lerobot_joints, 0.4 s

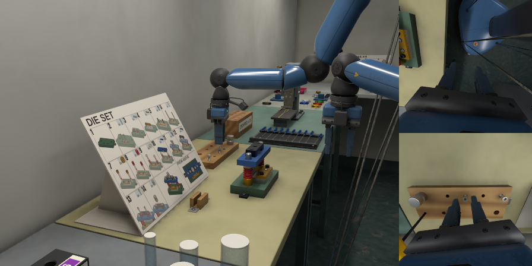R joints 2 17 73 0 -90 4, 535 -235 71, 0 0 -100, 11 99 0, 28. L joints -51 -30 131 0 -101 124, 188 85 139, 1 0 -100, -96 29 -1, 44. Torso joints 807. Base. Camera 440 1158 450, 12 -96 -25, -99 -12 0
{"right_j1.pos": 2.4, "right_j2.pos": 16.5, "right_j3.pos": 73.1, "right_j4.pos": 0.0, "right_j5.pos": -89.5, "right_j6.pos": 4.1, "right_grip.pos": 30, "left_j1.pos": -50.7, "left_j2.pos": -30.1, "left_j3.pos": 131.1, "left_j4.pos": -0.4, "left_j5.pos": -100.8, "left_j6.pos": 123.9, "left_grip.pos": 47, "t1.pos": 806.8, "forward.pos": 0.0, "left.pos": 0.0, "turn_left.pos": 0.0}

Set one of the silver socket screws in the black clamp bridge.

{"right_j1.pos": 2.4, "right_j2.pos": 16.4, "right_j3.pos": 73.2, "right_j4.pos": -0.1, "right_j5.pos": -89.6, "right_j6.pos": 4.2, "right_grip.pos": 30, "left_j1.pos": -51.5, "left_j2.pos": -31.2, "left_j3.pos": 130.3, "left_j4.pos": -0.1, "left_j5.pos": -98.9, "left_j6.pos": 124.7, "left_grip.pos": 47, "t1.pos": 806.8, "forward.pos": -0.1, "left.pos": 0.0, "turn_left.pos": 0.0}
